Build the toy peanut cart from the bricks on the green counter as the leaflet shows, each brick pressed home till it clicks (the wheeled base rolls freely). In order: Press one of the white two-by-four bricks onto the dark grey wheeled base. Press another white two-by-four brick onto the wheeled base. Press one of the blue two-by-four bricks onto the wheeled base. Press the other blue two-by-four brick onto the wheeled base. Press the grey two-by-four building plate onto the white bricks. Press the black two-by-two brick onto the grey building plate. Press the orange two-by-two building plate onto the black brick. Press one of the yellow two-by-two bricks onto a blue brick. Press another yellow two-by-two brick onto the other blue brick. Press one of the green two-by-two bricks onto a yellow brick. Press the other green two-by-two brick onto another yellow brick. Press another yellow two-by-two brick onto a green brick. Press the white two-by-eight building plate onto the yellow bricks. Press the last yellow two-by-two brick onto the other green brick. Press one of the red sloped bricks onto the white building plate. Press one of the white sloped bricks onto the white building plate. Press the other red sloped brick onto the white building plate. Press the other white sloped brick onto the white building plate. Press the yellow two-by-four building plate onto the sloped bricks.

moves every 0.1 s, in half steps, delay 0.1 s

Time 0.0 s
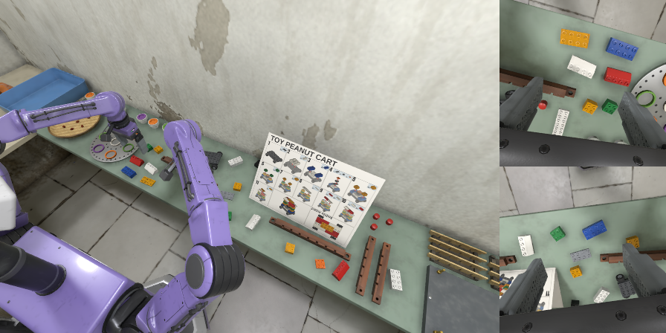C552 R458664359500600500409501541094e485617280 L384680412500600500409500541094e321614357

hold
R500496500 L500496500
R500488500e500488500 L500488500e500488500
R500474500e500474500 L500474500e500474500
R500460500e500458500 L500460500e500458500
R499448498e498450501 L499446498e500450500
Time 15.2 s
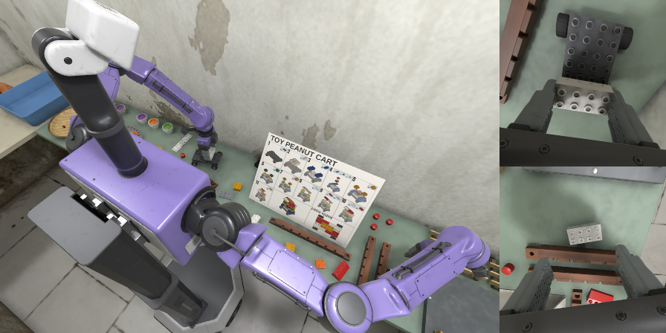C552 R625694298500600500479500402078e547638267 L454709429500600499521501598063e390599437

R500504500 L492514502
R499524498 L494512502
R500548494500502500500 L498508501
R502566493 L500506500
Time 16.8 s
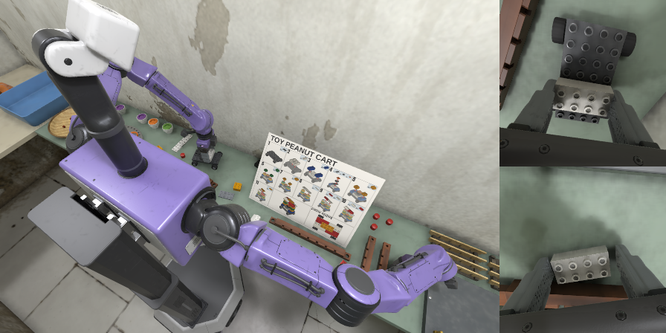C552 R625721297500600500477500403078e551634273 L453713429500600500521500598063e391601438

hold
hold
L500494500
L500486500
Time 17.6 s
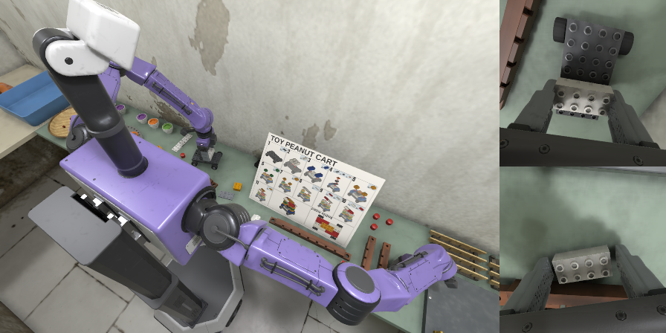C552 R625721297500600499477499403078e551634273 L453711429500600499521501598063e390600438

hold
L501506502
L501510502500502500500
L501512502
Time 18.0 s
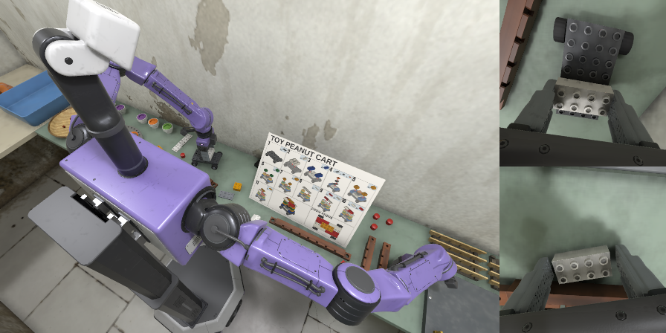C552 R625721297500600499477499403078e551634273 L453711429500600499521501598063e390600438

L500508500
L500506500
L500506500
hold
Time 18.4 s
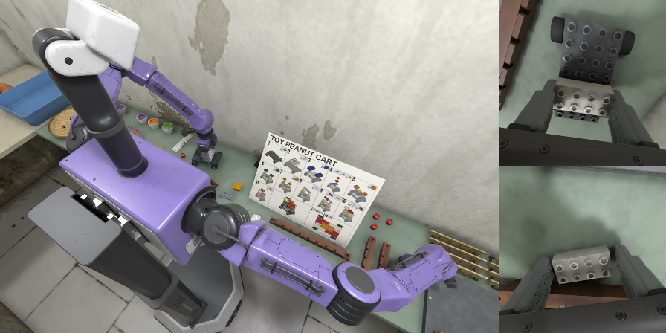C552 R625721297500600499477499403078e551634273 L453712430500600499522501598063e391601438

hold
hold
hold
L500500500500500500510
hold
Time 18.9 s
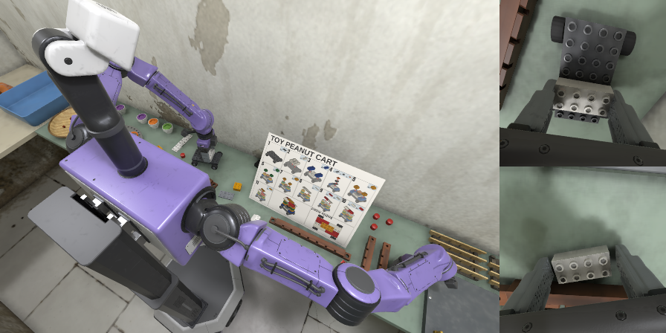C552 R625721297500600499477500403078e551634273 L453713430500600500522500598063e391601438

hold
hold
L497496499
L497478499
L500460500
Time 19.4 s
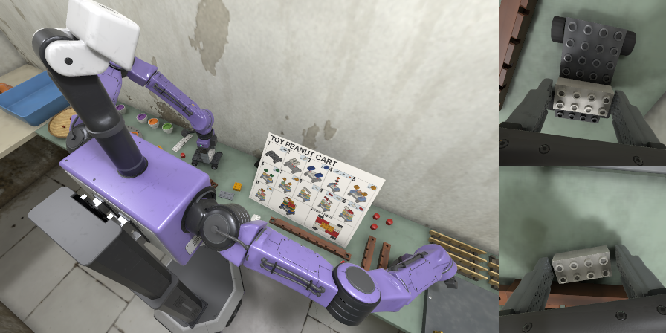C552 R625721297500600499477499403078e551634273 L453712430500600500522500598073e391601438

L500462500
L500478500
hold
hold
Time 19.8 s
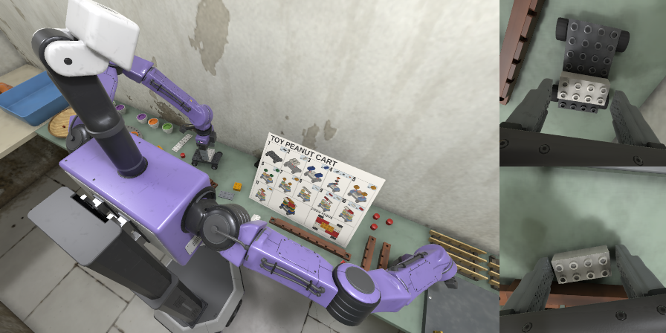C552 R625721297500600499477500403078e551634273 L453707430500600500522500598073e389598437

hold
L500500500500500500460
L499500498500500500460
L500500500500500500460e497506503
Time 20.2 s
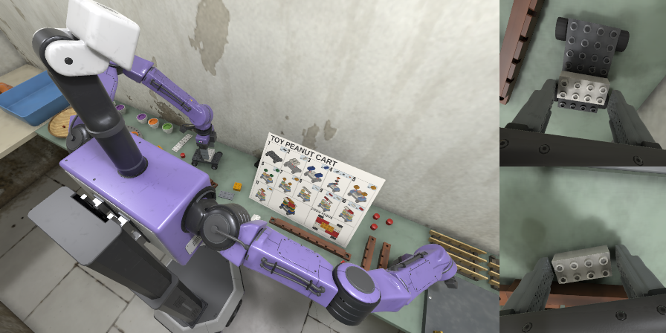C552 R625721297500600499477499403078e551634273 L453707430500600500522500598050e389598437

L500500500500500500465
hold
hold
hold
L499506498
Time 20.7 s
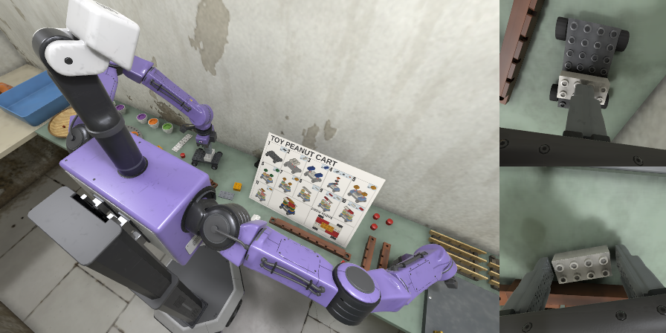C552 R625721297500600499477499403078e551634273 L453707430500600500522500598000e389598437

L500510500
L500520500
L500526500
L498532501
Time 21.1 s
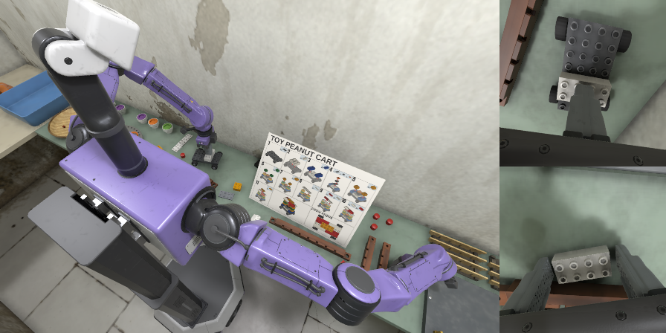C552 R625721297500600499477500403078e551634273 L453708429500600500522500598000e389599437

L496540501
L496538501
R501500504500500500500 L494534502
L492522502
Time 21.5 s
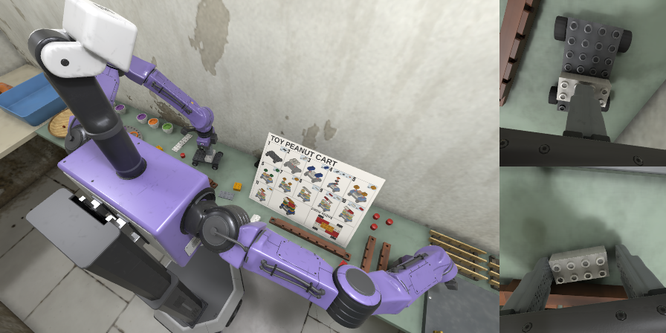C552 R625721296500600500477500403078e552634273 L454709429501600501522499598000e391599437

L502504506500500500510
L504504505500500500505
L504504505
hold
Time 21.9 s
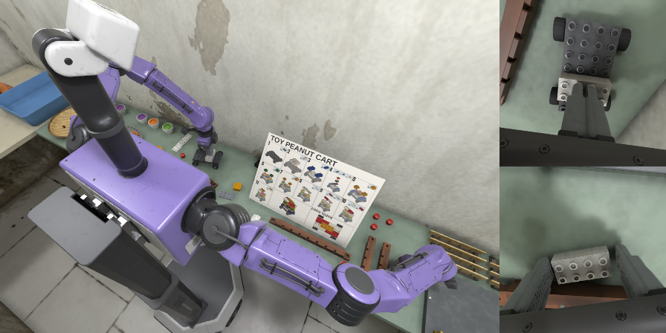C552 R625721297500600500477500403078e551634273 L454709430500600500522500598000e391599437

R498500501
hold
hold
hold
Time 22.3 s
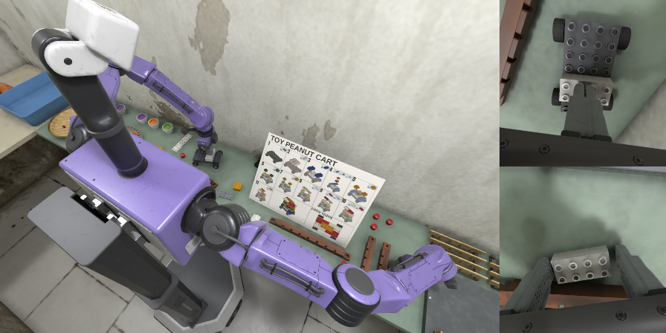C552 R625721297500600500477500403078e551634273 L454709430500600500522500598000e391599437

hold
R500500500500500500460
R501500502500500500460
R501500502498500501460
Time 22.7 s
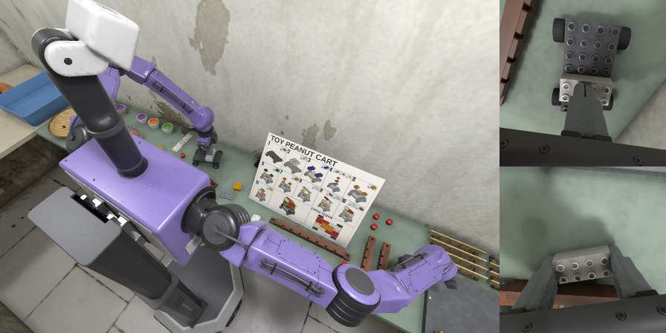C552 R625721297500600500477500403063e551634273 L454709430500600500522500598000e391599437

R501500502498500501490
R500492500500500500490 L501498502
R498476501500500500490 L501480502500504500500
R499446503 L497450503500514500500
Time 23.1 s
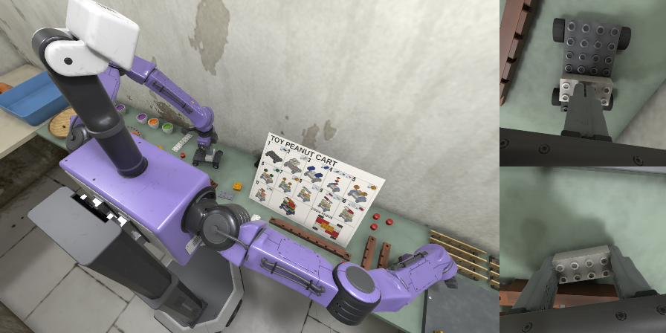C552 R625721297500600499477499403063e552634273 L454709430500600500522500598000e391599437

R499406503 L487410506499532498500e440470490
R497370499 L471388514500550500540e412474488
R496348499 L447386525500568500540
R487342506 L422406539500580500540
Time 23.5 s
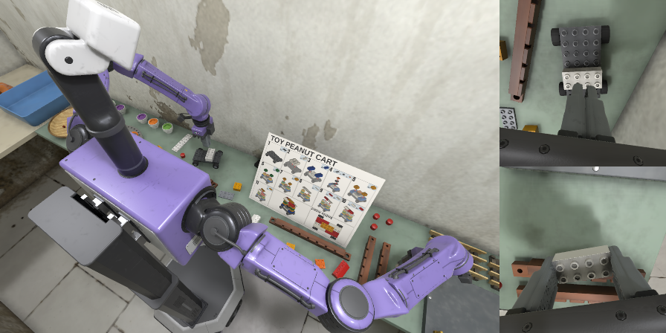C552 R625704298500600500477500403063e548638268 L451693432501600500542500591020e382594436

R470344518 L401436552500588500540
R448356533498498501500 L386468557501592502534
R422378550 L377488556501594502500e361576473
R400404568 L374498553501594502500e366590463
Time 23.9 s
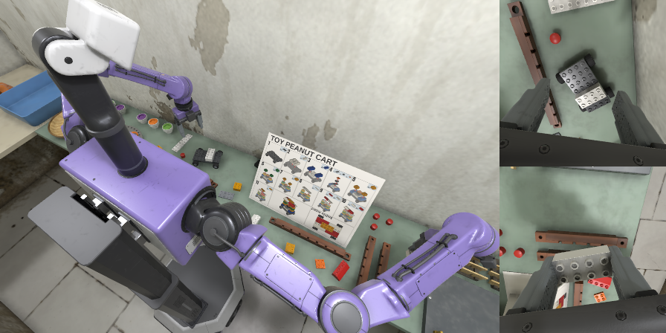C552 R619677302501600500478500403063e546639265 L434682441501600500583499556078e358598432

R383438579 L372502547501594502500e373604450
R370464588501498504500 L369504542501594502500e383610435
R365486589 L364504535501592502500
R361496591499498504500 L362506529503586501500
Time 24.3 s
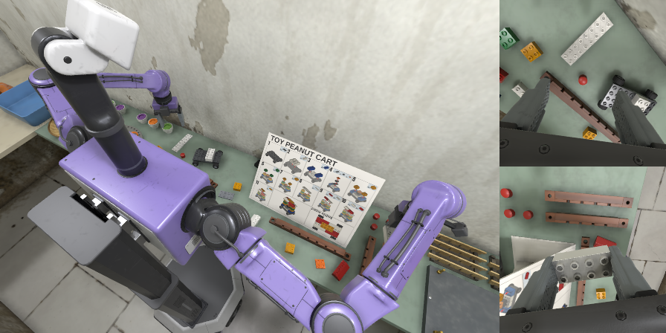C552 R600666316502600499478500402063e543639261 L412682449501600500600499502078e334615424

R361502591499498504500 L363514525503578501500
R360502593 L376524521501564502500
R362504594 L410532514501546504500
R363504596501498504500 L446534507499528504500
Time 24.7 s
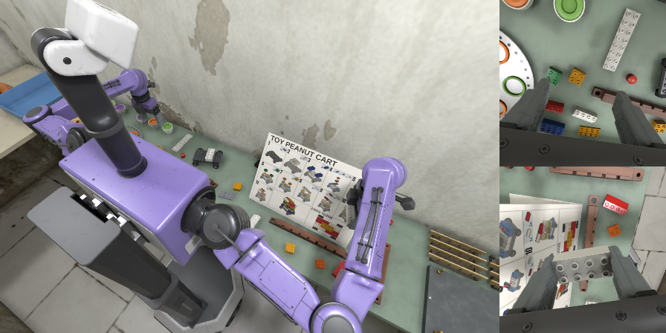C552 R576665332502600499479500402063e542638259 L389685454502600500591498458078e321641408

R365504596501496504500
R365504596
R365502596 L498502501
R365502596499498503500 L498502501
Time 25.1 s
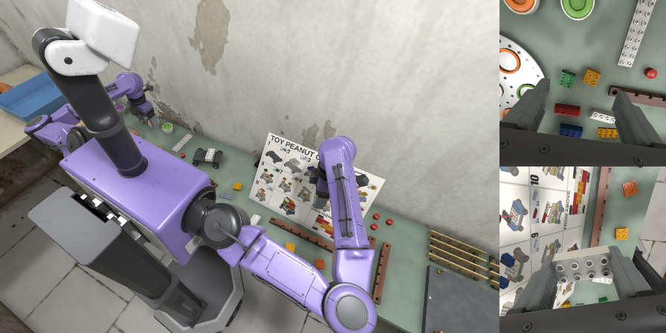C552 R553666349501600499480500402063e547633266 L384688454501600500587499450078e319647403

R365502596
R365504598
R365504598501498504500
R366502599
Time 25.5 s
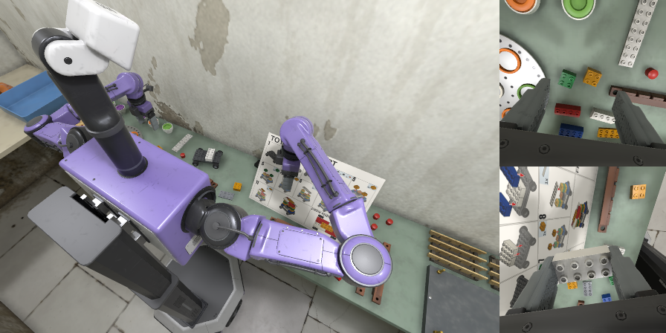C552 R530666366502600499481499402063e556622285 L384688454500600500587500451078e319647403

R366502599501498504500
R366502599501498502500e481444665
R367504597e464458665
R367504597501498502500e447466662
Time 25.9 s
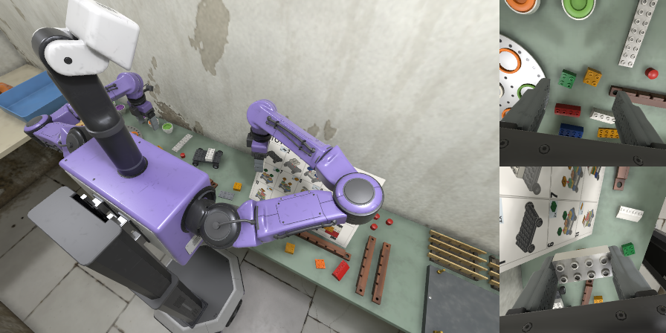C552 R507666384502600499482499402063e557609313 L384688454500600500587500451078e319647403

R368504599e432472654
R366502599e417478646
R366502599501498504500e407488635
R368506599e397496623
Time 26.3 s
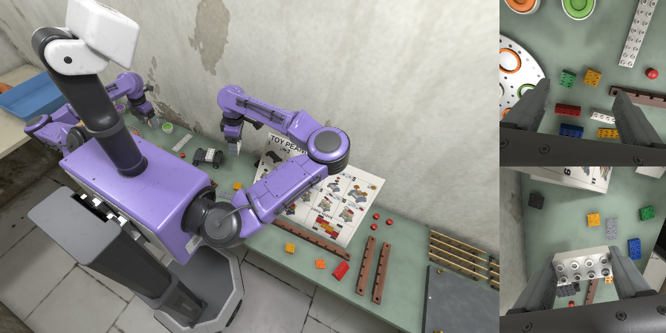C552 R485666402501600499483499401063e546604341 L384688454500600500587500451078e319647403

R370514598e387506614
R374528597e382522605
R378552591e382538592
R391582581503498501500e391558579
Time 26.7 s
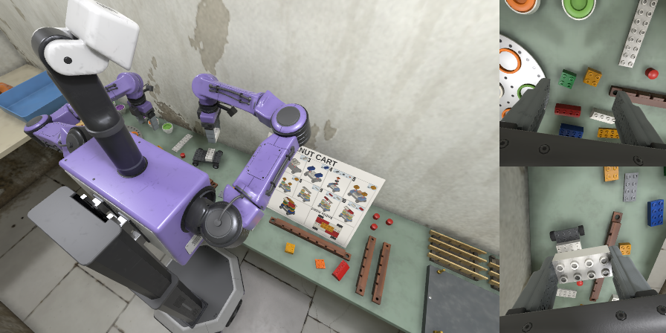C552 R463669420501600498484499401063e527604362 L384688454500600500587500451078e319647403

R414614565e409574563
R437634547e429586548
R462646527e453588532
R478636511e472576517
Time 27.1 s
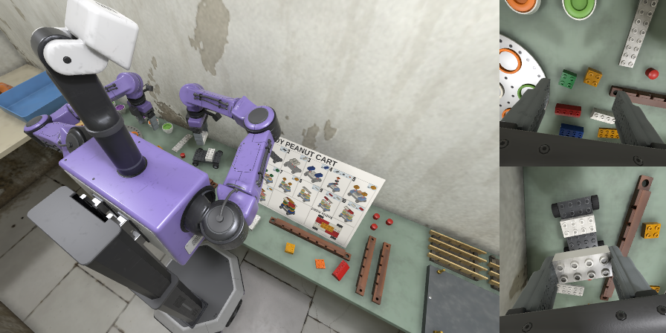C552 R449688431501600499484499401063e510615375 L384688454500600500587500451078e319647403

R490610503e484560509
R496574499
R497540499
R499516498
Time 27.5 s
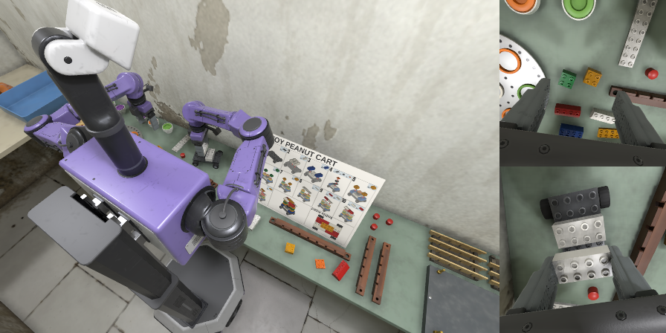C552 R447706432500600500484500401063e506627377 L384688454500600500587500451078e319647403

hold
hold
R500502500499500498500
R498506501
R497520499
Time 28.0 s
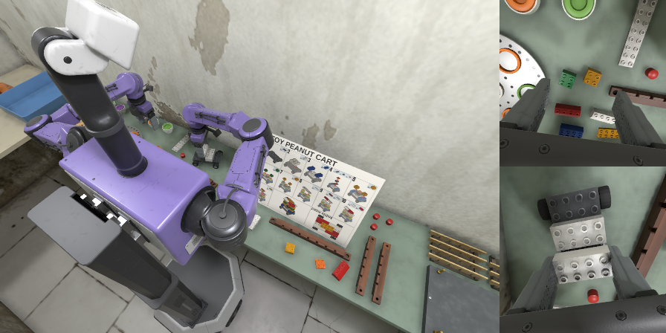C552 R447707432500600500484500401063e505628377 L384688454500600500587500451078e319647403

R499534498
R502532499
R504520499
R502512499
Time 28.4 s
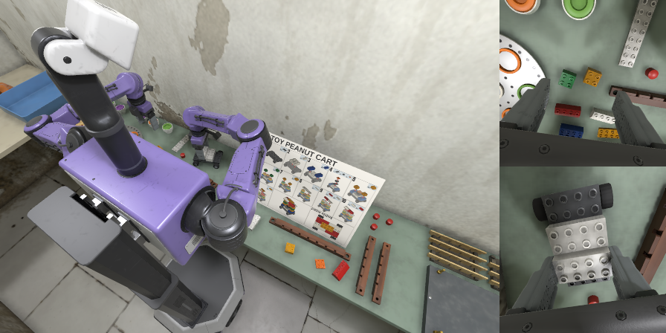C552 R447712432501600499484499401063e504630378 L384688454500600500587500451078e319647403

R502510499
R502516499
R502526499
R502536499e496524499
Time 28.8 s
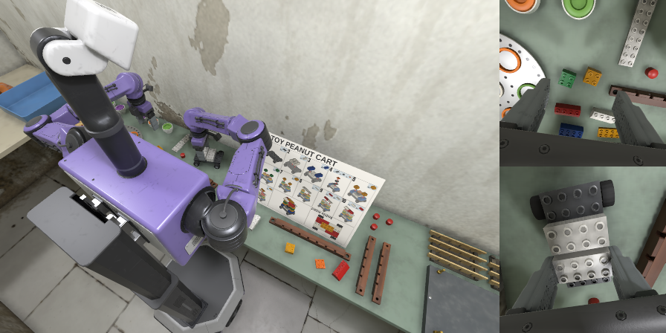C552 R447712432501600500484500401063e504630378 L384688454500600500587500451078e319647403

R502542499e496528499
R504530499e498522501
R502504506500500500500
hold
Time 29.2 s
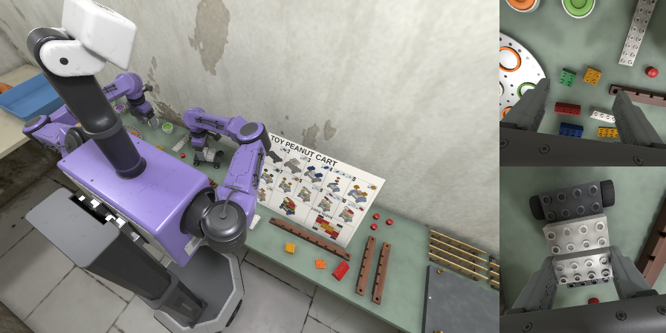C552 R447713432501600500484500401063e504631378 L384688454500600500587500451078e319647403

hold
hold
hold
R500492500
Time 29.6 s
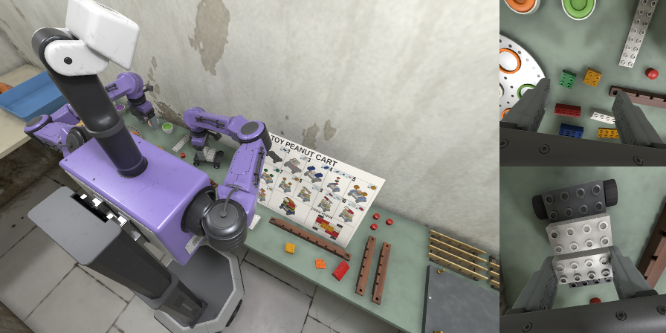C552 R447713433501600500484500401063e504631378 L384688454500600500587500451078e319647403

R499484498
R500482500
hold
hold
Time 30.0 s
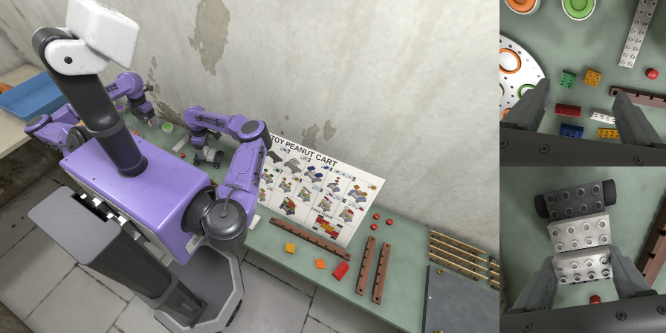C552 R447711433501600500484500401063e504630378 L384688455500600500587500451078e319647403

hold
hold
R503500495
R506502492
R508506491498498501500
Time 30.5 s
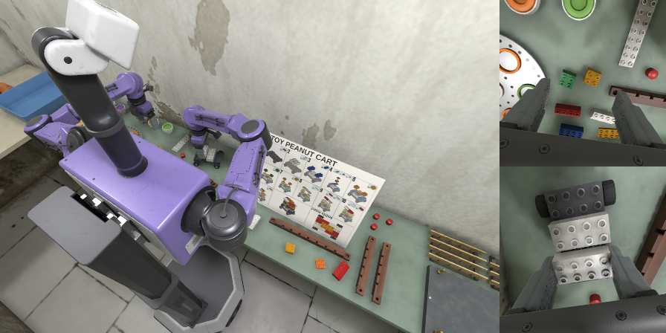C552 R447710433501600500484500401063e505629378 L384688454500600500587500451078e319647403

R507510496
R506512498
R502510499
R502508499
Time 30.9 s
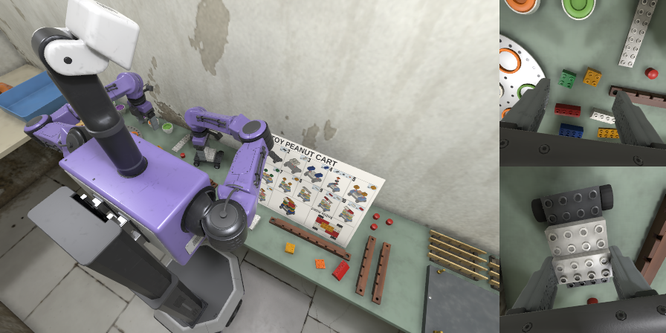C552 R448712432500600499485499401063e506630377 L384688454500600500587500451078e319647403

hold
R500502500
R500502500
hold
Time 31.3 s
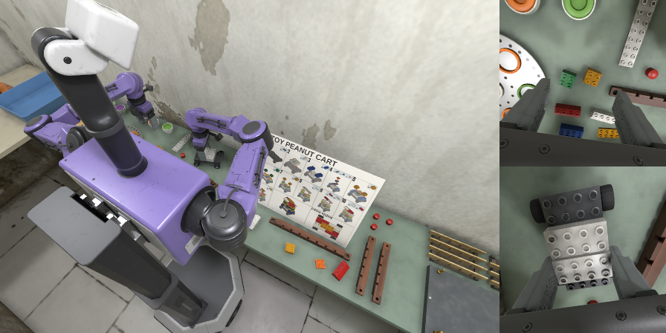C552 R448713432500600499485499401063e506630377 L384688454500600500587500451078e319647403

hold
hold
hold
R500494500
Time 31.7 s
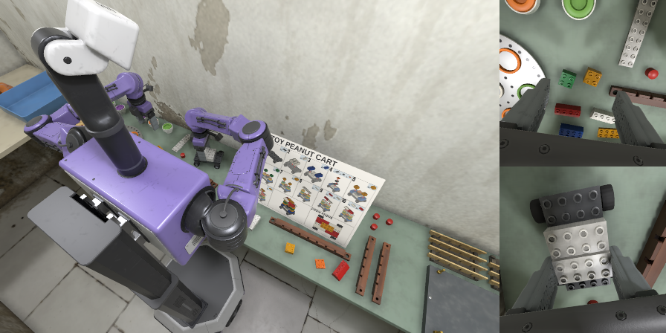C552 R448713432501600499485499401063e505630377 L384688454500600500587500451078e319647403

R500488500
R500486500
hold
hold
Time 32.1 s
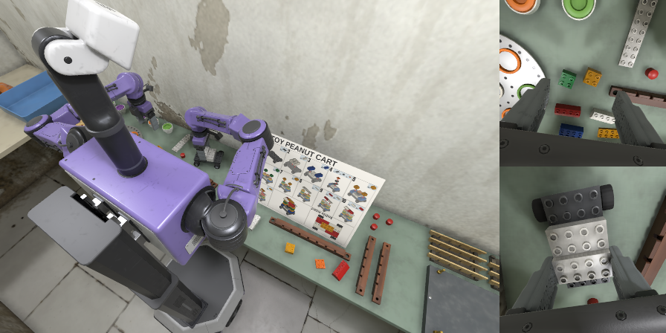C552 R448711432500600499485499401063e506629377 L384688454500600500587500451078e319647403

hold
R502504499
R502508499501500497500
R502512499
R502512499
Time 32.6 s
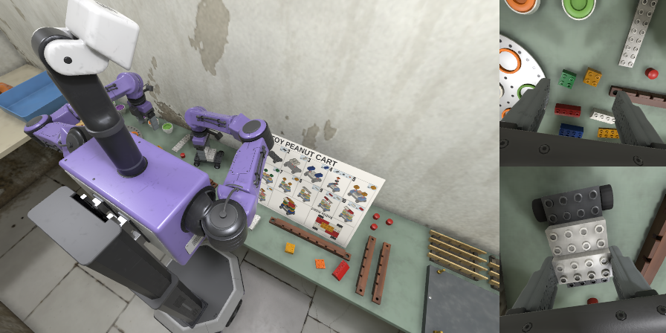C552 R448711432501600499485499401063e506629377 L384688454500600500587500451078e319647403

R502516499
R500520500
R500528500
R500534500
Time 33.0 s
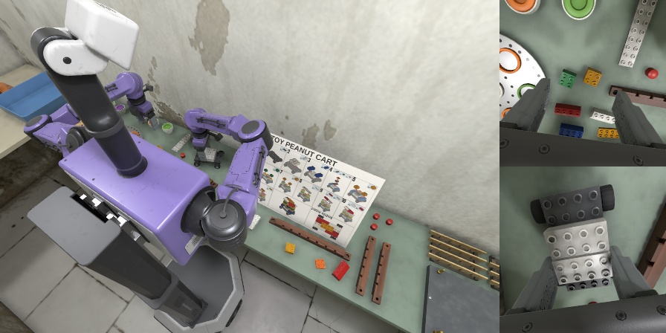C552 R448713432502600500485500401063e505630377 L384688454500600500587500451078e319647403

R502522499e502520499
R502510499
R502504499
R502502499
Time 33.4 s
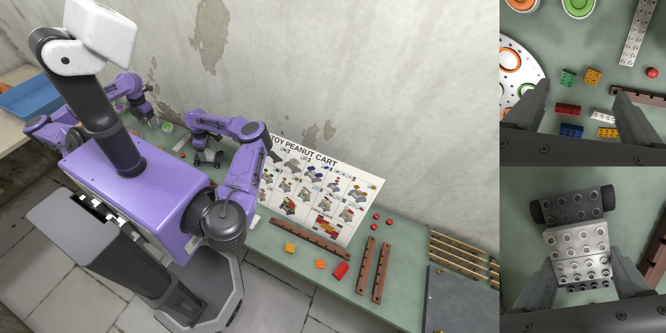C552 R448714432502600500486501401063e505631377 L384688454500600500587500451078e319647403

hold
hold
hold
hold
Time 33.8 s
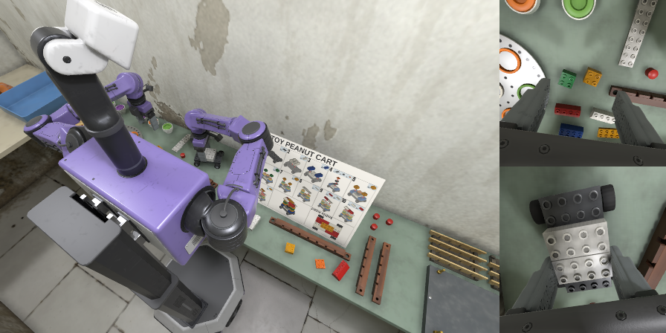C552 R448714432502600500485501401063e505631377 L384688454500600500587500451078e319647403

R502512499
R500520500
R502528499
R502532499
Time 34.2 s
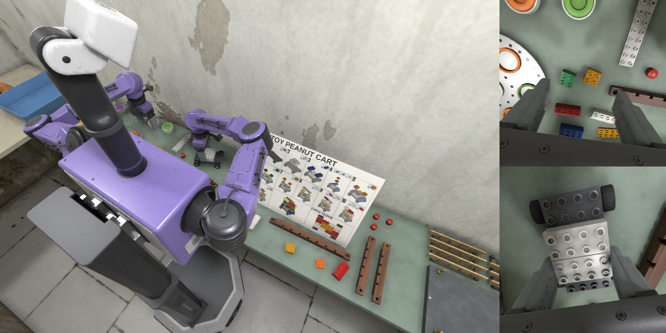C552 R448714432502600500485501401063e505631377 L384688454500600500587500451078e319647403

R502520499
R502506499
R502504499
hold
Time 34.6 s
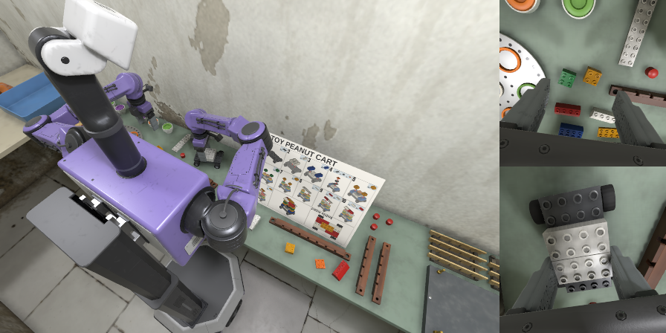C552 R448714432501600500485500401063e505631377 L384688454500600500587500451078e319647403

hold
hold
hold
hold
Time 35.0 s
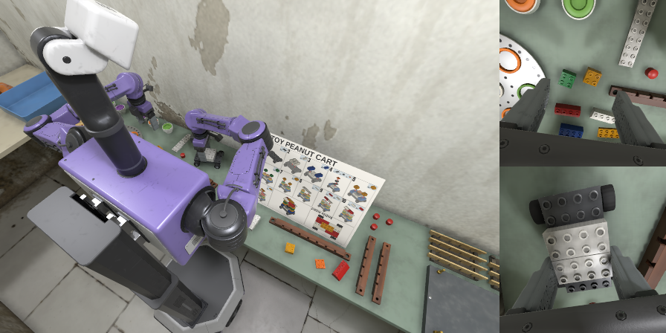C552 R448714432501600500485500401063e505631377 L384688454500600500587500451078e319647403

hold
hold
hold
R502504499500500500511
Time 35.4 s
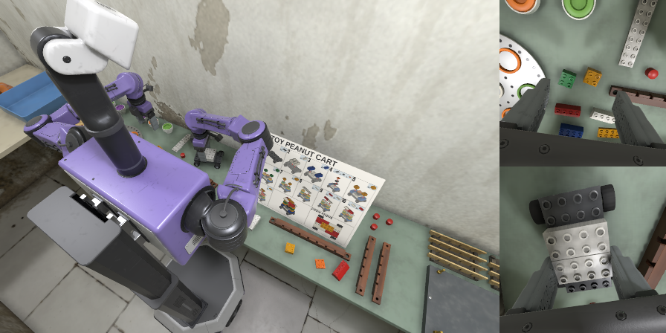C552 R448714432501600500485500401063e505630377 L384688454500600500587500451078e319647403

hold
hold
hold
R500492500
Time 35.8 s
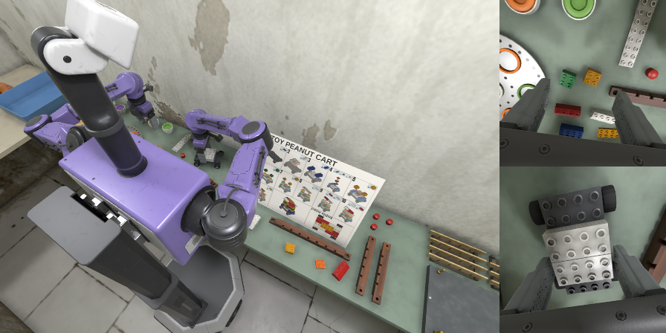C552 R448714432501600500485500401074e505631377 L384688454500600500587500451078e319647403

R500478500 L502500499
R504464499500506500500 L504500499
R518452496500522500500e523468493
R536452493498544501500e532462490
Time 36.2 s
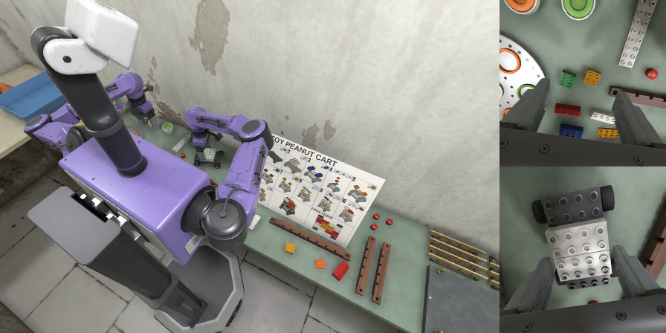C552 R448711432501600500484500401074e506629377 L384688454500600500587500451078e319647403

R558460490498570501500e545458484
R574472487498590501504e553454477
R579484485500602500500e556454472
R579490485500608500500e550456472
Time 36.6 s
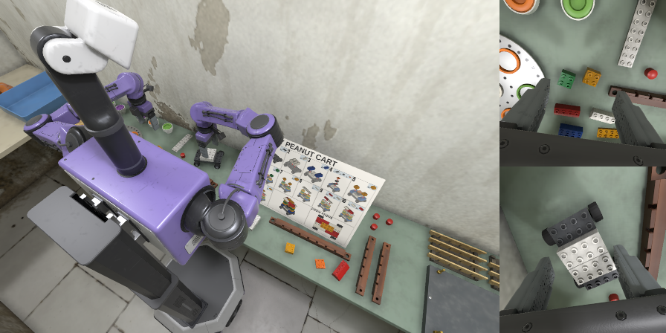C552 R457704430501600499450500414078e513621374 L385688454500600500587500451078e319647403

R579494485500608500500
R579496485500606500500
R582498487500600500500e538462469
R577500486500588500500e536470469
